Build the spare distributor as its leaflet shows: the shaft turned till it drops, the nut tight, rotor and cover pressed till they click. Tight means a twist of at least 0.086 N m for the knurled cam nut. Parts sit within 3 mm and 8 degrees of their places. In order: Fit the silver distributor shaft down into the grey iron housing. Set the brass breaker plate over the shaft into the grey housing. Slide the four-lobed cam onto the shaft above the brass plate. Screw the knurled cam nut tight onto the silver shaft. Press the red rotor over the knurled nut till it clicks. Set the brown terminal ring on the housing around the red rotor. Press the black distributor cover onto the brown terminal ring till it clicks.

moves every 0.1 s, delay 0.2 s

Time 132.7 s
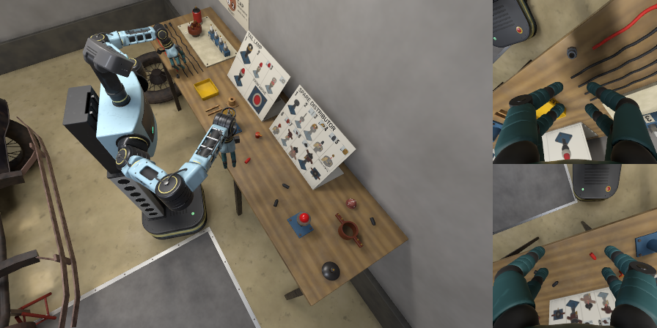C560 R487747405500600500480500598084t519450631i519550631m481550631r481450631e451690337 L407778581530596500505499600033t519524631i519476631m481476631r481524631e327716539

L499517499500499501500
L500510499
L500504499
hold
hold
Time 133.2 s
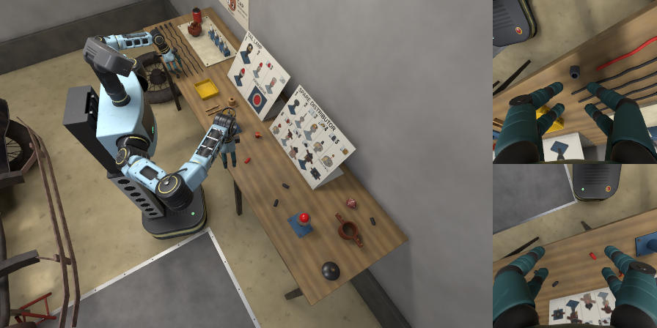C560 R487747405500600500480500598084t519450631i519550631m481550631r481450631e451689337 L402785580529596500500500600033t519524631i519476631m481476631r481524631e325716537

hold
L500505499
L501512499
L502518499
L502520499500500499500
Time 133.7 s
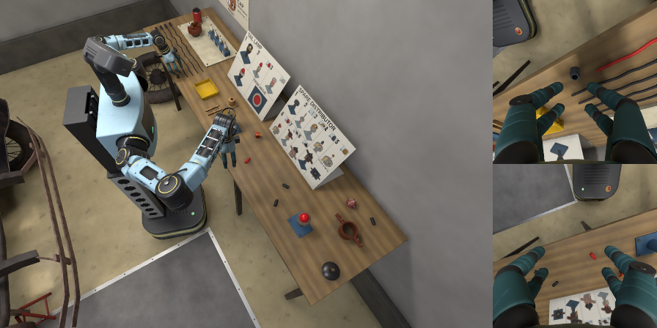C560 R487747405500600500480500598084t519450631i519550631m481550631r481450631e451689337 L402786580529596500500500600033t519524631i519476631m481476631r481524631e325716537

L502519499e504506504
L501515499e503505503
L501509499e502504502
hold
hold
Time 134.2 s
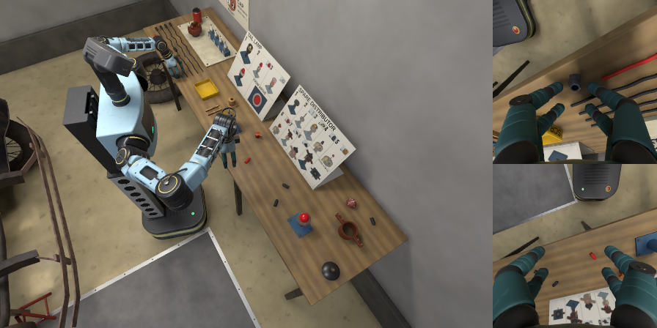C560 R487747405500600500480500598084t519450631i519550631m481550631r481450631e452689337 L403794580530596500500500600033t519524631i519476631m481476631r481524631e327718539

hold
Lt500494500i500506500m500506500r500494500
Lt500488500i500512500m500512500r500488500
Lt500488500i500512500
Lt500497499i500505498m500505498r500494498
Lt500496498i500508497m500507497r500493497
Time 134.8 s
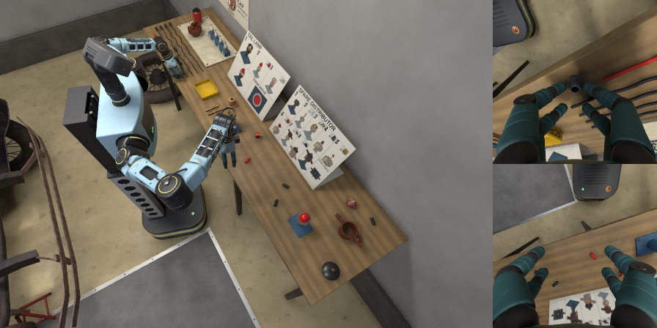C560 R487747405500600500480500598084t519450631i519550631m481550631r481450631e452689337 L403795580530596500500500600022t519519631i519480631m481481631r481519631e327718539

hold
Lt500495498i500508498m500506498r500494498
Lt500495499
L499498499t500496499i500505499m500501500r500499500
L499490499t500498500i500503499m500498501r500502501
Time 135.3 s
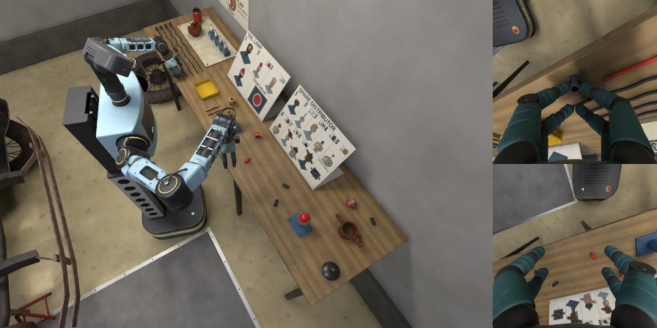C560 R487747405500600500480500598084t519450631i519550631m481550631r481450631e452689337 L403795580530596500500500600012t519514630i519486630m481491629r481509629e327718539

L501481498
L509472489500501500500i500504499m500499501r500501501
L518468477500502500500t500497499
L531469462500503500500e504495505
Re499498500 L540473452500504500500e509499511
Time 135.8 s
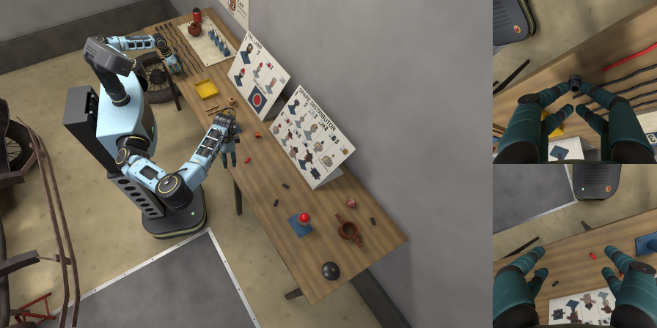C560 R487747405500600500480500598084t519450631i519550631m481550631r481450631e452689337 L405788579530596500500500600013t519514631i519486631m481491629r481509629e326717538

L546476445500505500500t500496499i500506498m500502499r500498499e517499518
L547477443499505500500i500507498m500503499r500497499e522499523
L548478443499505499500t500495499i500508498m500503499r500497499e532499528
L548478443499505499500t500495498i500509497m500503499r500497499e539501531
L548477443499505499500t500494498m500503499e548501533
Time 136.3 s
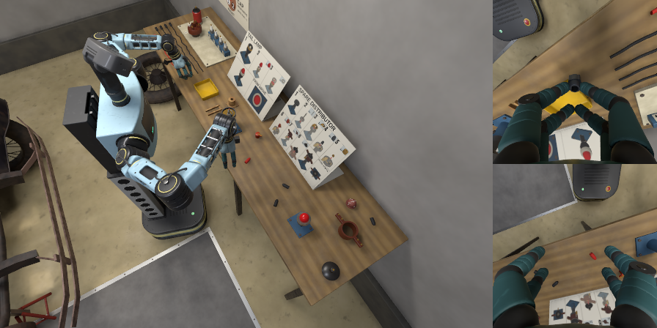C560 R487747405500600500480500598084t519450631i519550631m481550631r481450631e451689337 L423777557529596499506499600012t519514631i519486631m481492629r481507629e331715544

L548477443499504499500r500497499
L548477443500504499500
L548477443500505499500
L548477443500505499500
L548477443499505500500
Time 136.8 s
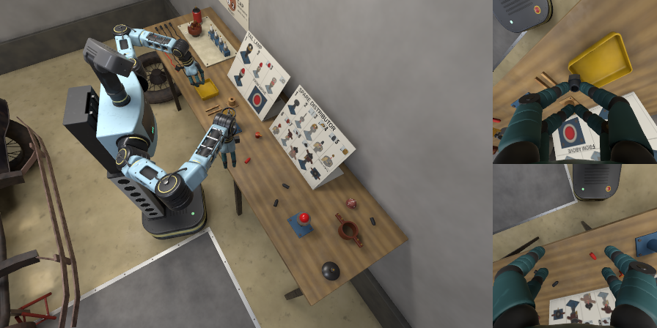C560 R487747405500600500480500598084t519450631i519550631m481550631r481450631e451689337 L444767533529596497512499599011t519513631i519486631m481493629r481507629e352715558

L548477443499505500500e584487502
L548477443499505499500
L548477443500505499500
L547477443500505499500
L546477444499505499500
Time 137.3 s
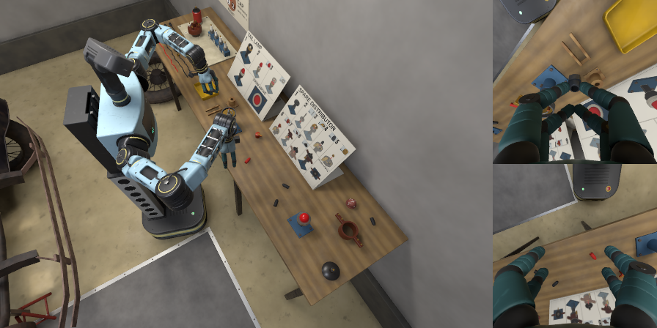C560 R487747405500600500480500598084t519450631i519550631m481550631r481450631e451689337 L466758509528596495520500598011t519513631i519486631m481493629r481507629e388710562

L544480447499504499500
L538488456499503498500
L529498466500503498500
L517509480
L507514492e509503493
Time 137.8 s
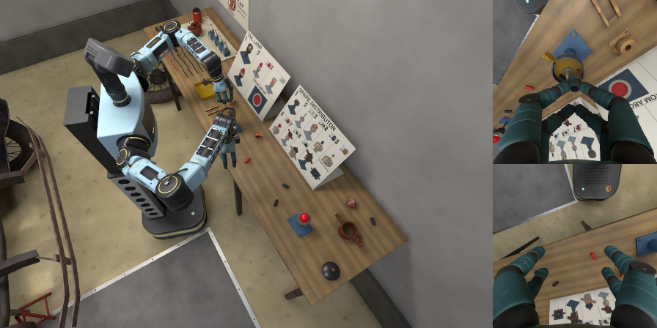C560 R487747404500600500480500598084t519450631i519550631m481550631r481450631e451689337 L485750486528596493526500597011t519513631i519486631m481493629r481507629e418705550

L501512500499500499500e501501499
L499506501t500496499i500508497m500501500r500499500e499500501
Lt500497500i500506498m500499501r500501501
Lt500497499r500501500
hold
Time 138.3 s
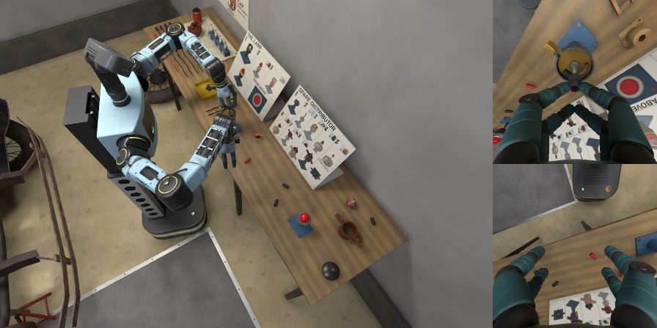C560 R487747405500600500480500598084t519450631i519550631m481550631r481450631e451689337 L488754483529595492527500596011t519514631i519486631m481493629r481507629e423705546

hold
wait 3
L499500501
hold
L498500501
L498499501
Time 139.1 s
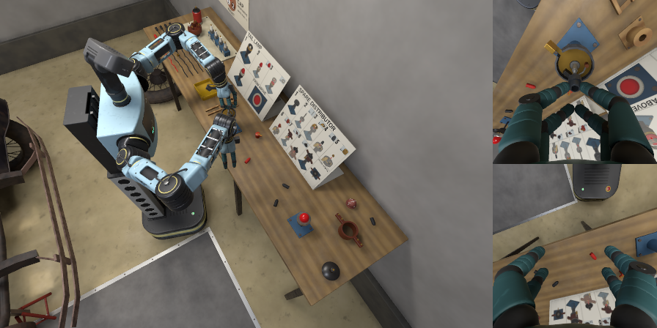C560 R487747405500600500480500598084t519450631i519550631m481550631r481450631e451689337 L488754483529595492527500596012t519514631i519486631m481492630r481508629e423705546

hold
hold
hold
L498502499500505499500
L498505498500509499500
L498508498500510499500
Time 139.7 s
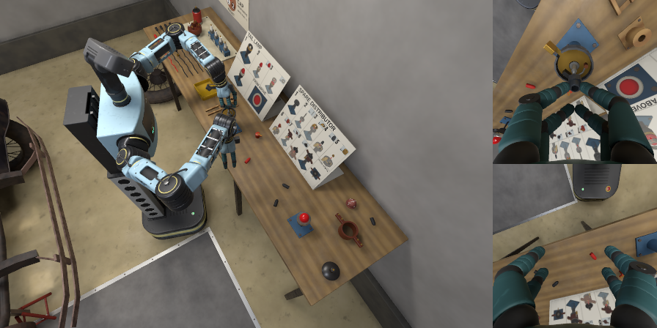C560 R487747405500600500480500598084t519450631i519550631m481550631r481450631e451689337 L488754483529595492527500596012t519514631i519486631m481492630r481508629e423705546

L498510499499507499500
L498512499499504499500
L498512500
L498513500
L499514500
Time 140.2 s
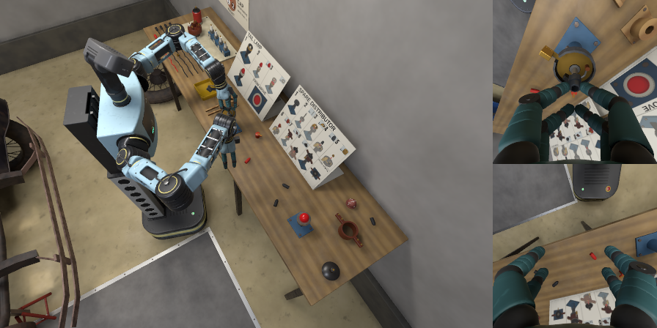C560 R487747405500600500480500598084t519450631i519550631m481550631r481450631e451689337 L488758482529595488537500593012t519514631i519486631m481492630r481508629e422708547

L499514500
L499513500
L499509500
hold
hold
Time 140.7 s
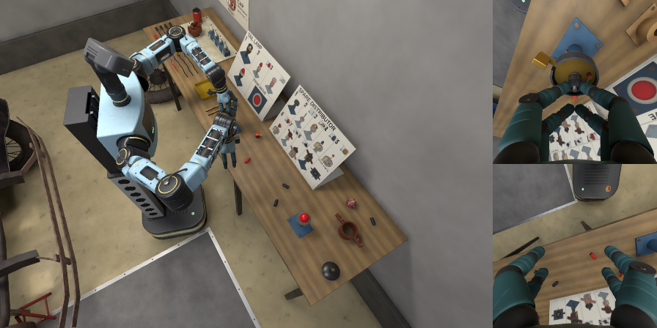C560 R487747405500600500480500598084t519450631i519550631m481550631r481450631e451689337 L488765482529595488537500593012t519514631i519486631m481492630r481508629e422710547

hold
Lt500498500i500503499
Lt500499500i500499500
Lt500502500i500498500m500498500r500502500
Lt500504500i500496500m500495500r500505500
Lt500510500i500491500m500487501r500512501
Lt500511500i500490500m500488501r500512502
Lt500505500i500494500m500491501r500510502
Li500499500m500495500
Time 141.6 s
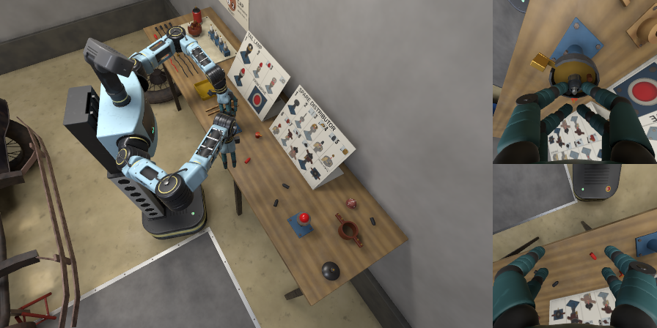C560 R487747405500600500480500598084t519450631i519550631m481550631r481450631e451689337 L488765482529595488537500593021t519518631i519482631m481487630r481512629e422711547

L498494500
L499486500r500502500
L497475503m500499500
L493466510500498500500
L483471523500494500500
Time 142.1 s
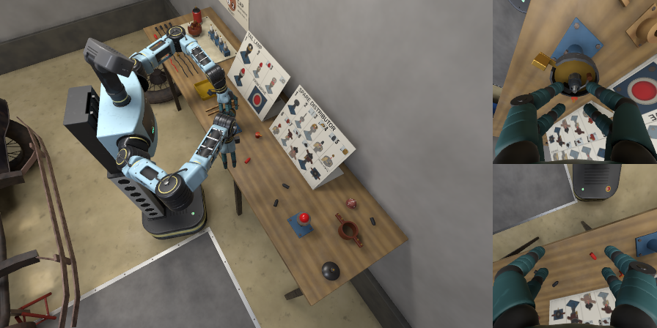C560 R487747405500600500480500598084t519450631i519550631m481550631r481450631e451689337 L487764482529595488537500593031t519524631i519477631m481478631r481522631e422710548

L473485539500490499500e462494524
L464501552500487499500
L459509560500486499500
L457511562500485499500
L457512562500484499500
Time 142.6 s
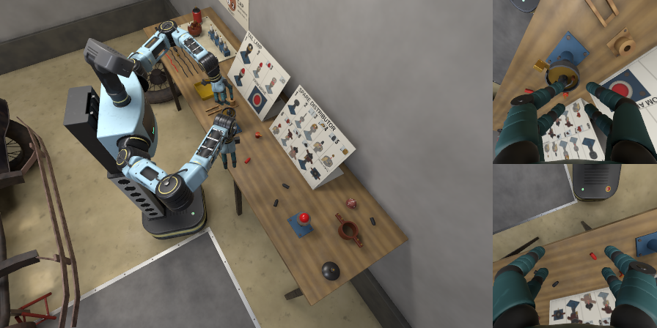C560 R487747404500600500480500598084t519450631i519550631m481550631r481450631e451689337 L480755494532594491528500596030t519523631i519477631m481477631r481523631e410707555

L457513562500484500500
L457513562500484500500
L457512562501484500500
L457512562501484499500
L457512562501484499500
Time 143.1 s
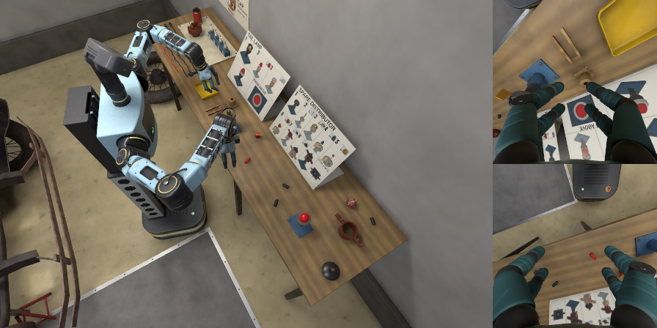C560 R487747405500600500480500598084t519450631i519550631m481550631r481450631e451689337 L462760521535594497506501600030t519523631i519477631m481477631r481523631e378712563

Re501500501 L457512562501484499500e438507479
L457512562501484500500e445506477
L458512562501485500500e451508475
L457513562501485500500
L458512562501484499500
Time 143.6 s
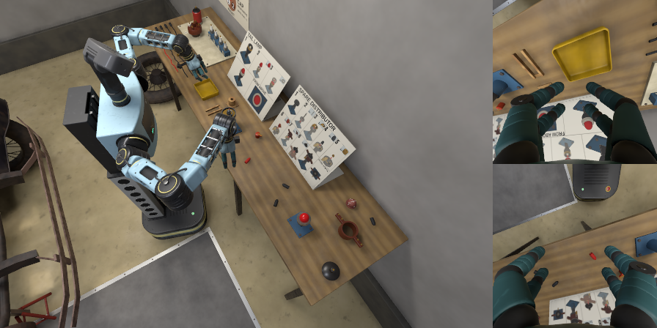C560 R487747405500600500480500598084t519450631i519550631m481550631r481450631e451689337 L444765548537593506482501598030t519523631i519477631m481477631r481523631e348715556

L457512562501484499500
L457511562501484499500e479503482
L457511562502484499500e484505485
L458512561502484499500
L458512562502484499500
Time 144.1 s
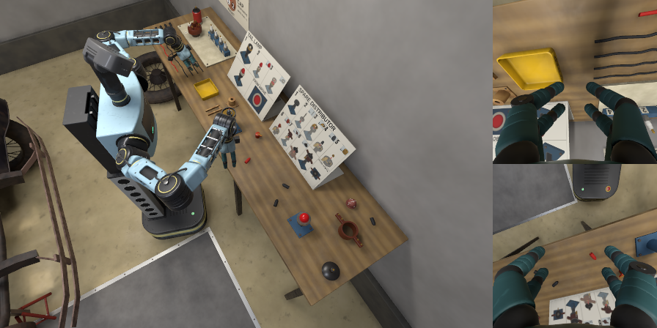C560 R487747405500600500480500598084t519450631i519550631m481550631r481450631e451689337 L426770576536592514461501592030t519523631i519477631m481477631r481523631e333716546

L458512562501484500500e498503498
L458511562502484500500e501503501
L458511562502484499500e505506504
L458511561502484499500e508505507
L460511559502485499500
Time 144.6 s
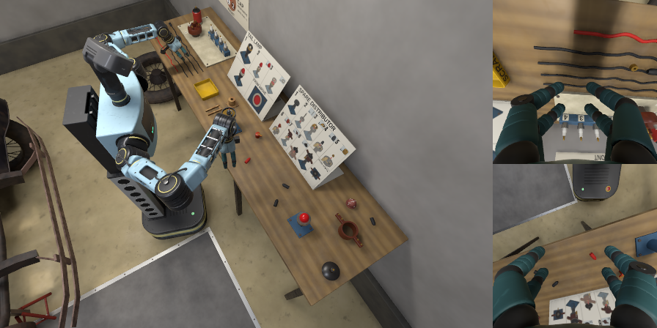C560 R487747405500600500480500598084t519450631i519550631m481550631r481450631e451689337 L409776603533592523440501580030t519523631i519477631m481477631r481523631e331718543

L467513551502487500500
L477517540502490500500
L488519527502493501500
L497520515
L501515507
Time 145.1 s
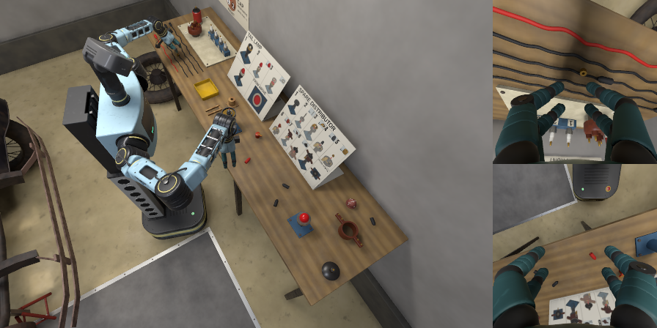C560 R487747405500600500480500598084t519450631i519550631m481550631r481450631e451689337 L393782627529591530426501567030t519523631i519477631m481477631r481523631e336720547

hold
hold
hold
hold
hold
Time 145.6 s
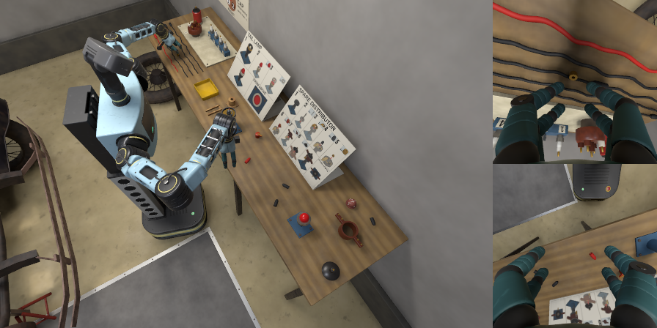C560 R487747405500600500480500598084t519450631i519550631m481550631r481450631e451689337 L393788631527591532424500564030t519523631i519477631m481477631r481523631e339721550

hold
L500499498
hold
L500499498
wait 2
L501504500500500499500
L503510501
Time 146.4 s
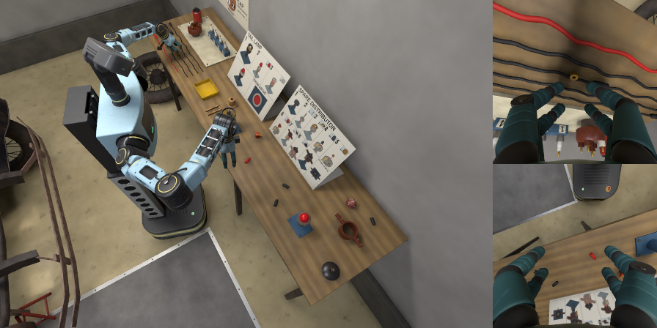C560 R487747405500600500480500598084t519450631i519550631m481550631r481450631e451689337 L393788631527591532423500564030t519523631i519477631m481477631r481523631e339721550

L504516502
L504519503
L504517503
L502514502
hold
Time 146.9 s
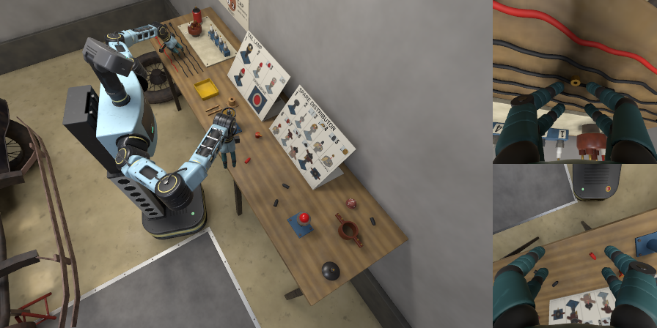C560 R487747405500600500480500598084t519450631i519550631m481550631r481450631e451689337 L394794632527591532423500564030t519523631i519477631m481477631r481523631e341722551

hold
L499502499
Lt500499500
hold
Lt500494500i500506500m500505500r500494500
Lt500497500i500502500m500501500r500498500
Lt500495499i500508498m500506499r500493498
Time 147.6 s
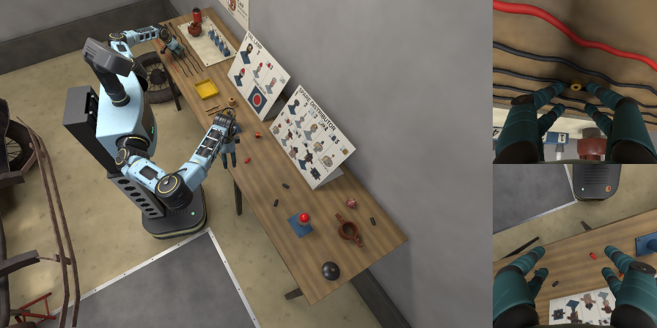C560 R487747405500600500480500598084t519450631i519550631m481550631r481450631e451689337 L395796633527591532423500564030t519524631i519477631m481477631r481523631e344722552

Lt500494498i500511497m500509498r500491497
Lm500508498
hold
L499499499t500496499i500503499m500503499r500497499
L498492496t500497500r500498500
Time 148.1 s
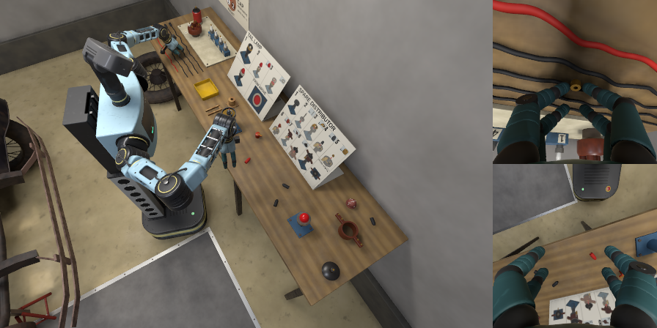C560 R487747405500600500480500598084t519450631i519550631m481550631r481450631e451689337 L395796633527591532424500564014t518517630i519487629m481486629r481513629e344722552

L497483492i500503500m500502500e487500491
L502474480500498499500t500499500i500501500m500499500r500501501
L510470468500496499500t500499500m500499501
L522472454500493500500t500498500i500502500m500500501r500500501
L532476444500491500500i500503499m500501500r500499500e484490488
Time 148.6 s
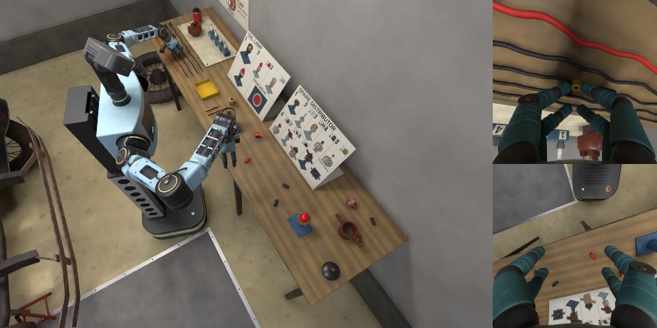C560 R487747405500600500480500598084t519450631i519550631m481550631r481450631e451689337 L395792631527591532423500564012t518516630i519488629m481489629r481511629e340722550

L538480438500490500500t500497500i500505499m500503500r500498500e488491491
L540481436500490500500t500496499i500506498m500504499r500496499e495495496
L540482434499490500500i500506498e500495501
L540481434499489499500t500495498i500506498m500503499r500497499e509498507
L540482434499489499500e514499512
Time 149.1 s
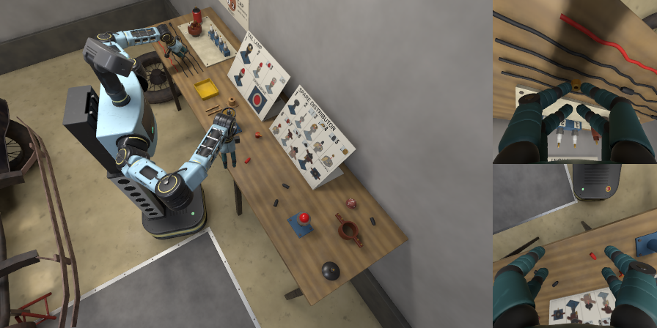C560 R487747405500600500480500598084t519450631i519550631m481550631r481450631e451689337 L408782608523590536415500553011t518515631i519488630m481490629r481510629e333718545

L540482435500489500500e522500518
L541482434500489500500i500507498e533498524
L541482434499489500500e542499527
L540482435499489500500e554497529
L540481435499489500500
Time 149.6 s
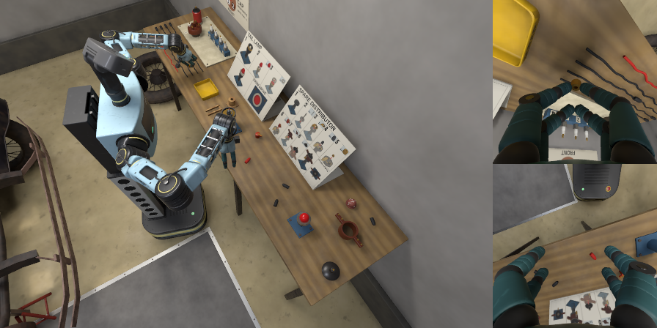C560 R487747405500600500480500598084t519450631i519550631m481550631r481450631e451689337 L425774580517590540408500539010t518514630i519488630m481492628r481507628e340717551

L540482434500489500500
L540481434500489500500
L540482434500490500500
L540482435500490500500
L540482434499489500500e591484489
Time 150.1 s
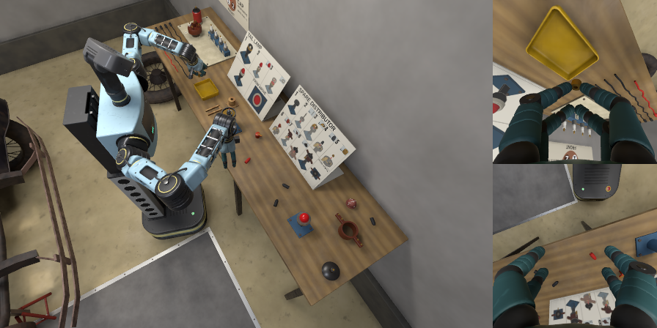C560 R487747405500600500480500598084t519450631i519550631m481550631r481450631e451689337 L442767553510590542403500523010t518514630i519488630m481492628r481507628e367714562

L540481434499489500500e588482479
L540481434500489500500e584480469
L539481434500489500500e577471459
L539482434500489500500e568462451
L539482435500489499500e559455442
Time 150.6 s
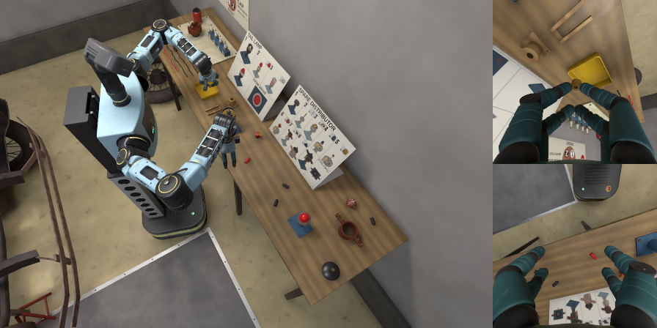C560 R487747405500600500480500598084t519450631i519550631m481550631r481450631e451689337 L458760528504590542400500508010t518514630i519488630m481492628r481507628e406708557

L539482437500490499500e550460437
L537483440500490499500e541468436
L531491449499492499500e532484445
L524500461499494498500
L514510478
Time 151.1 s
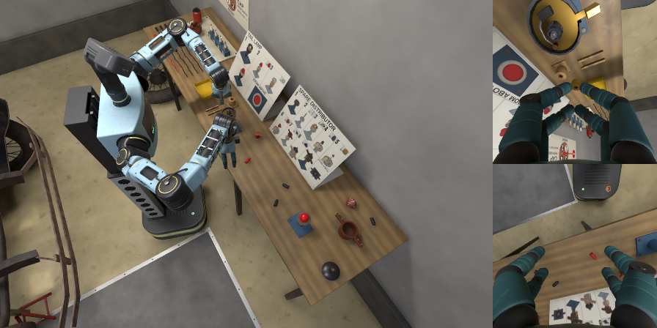C560 R487747404500600500480500598084t519450631i519550631m481550631r481450631e451689337 L477752497495590543400499491010t518514630i519488630m481492628r481507628e431692532

L506515490499498499500
L500513498
Lt500498500i500505498m500498501r500502501
Lt500499500i500504498m500497501
hold
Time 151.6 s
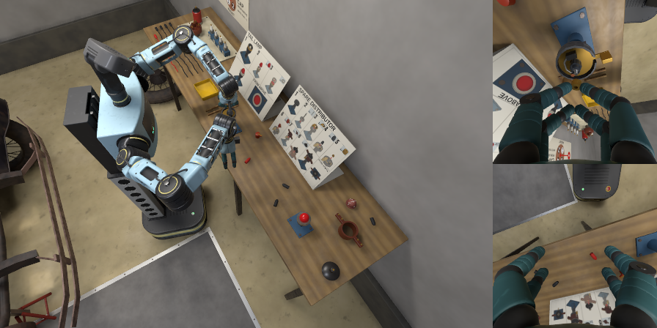C560 R487747404500600500480500598084t519450631i519550631m481550631r481450631e451689337 L484754487493590542401500484010t518514630i519488630m481492628r481507628e438692521

hold
hold
hold
L498500502
hold
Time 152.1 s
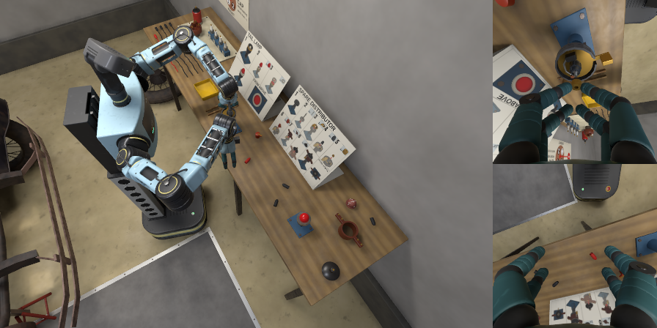C560 R487747404500600500480500598084t519450631i519550631m481550631r481450631e451689337 L484755487493590542401500484011t518515631i519488630m481490629r481509629e438692521

L498500502
hold
hold
hold
L499504500501501499500
L500509500501501498500
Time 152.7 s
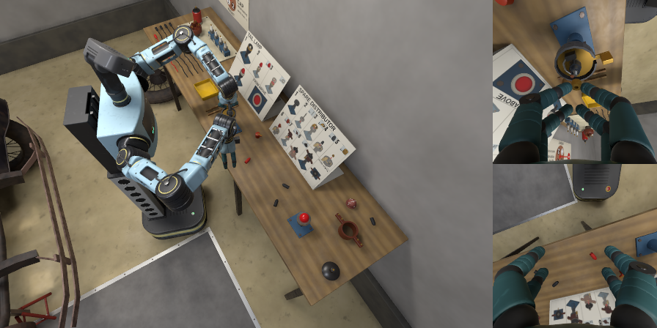C560 R487747404500600500480500598084t519450631i519550631m481550631r481450631e451689337 L483756487493590542401500484011t518515631i519488630m481490629r481509629e438692522

L499511500501501498500
L499510500
L499507501
L499506501
hold
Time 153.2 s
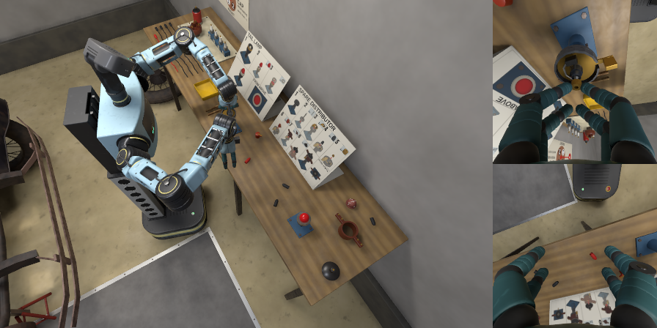C560 R487747404500600500480500598084t519450631i519550631m481550631r481450631e451689337 L484759487495590543401502485011t518515631i519488630m481490629r481509629e439694522

hold
hold
L500501501500516500500t501497499m500501500
L502501501500533500500t501496499i500505499m500502500r500499500e493494510
L503500500500552501500i500505498m500502499r500498499
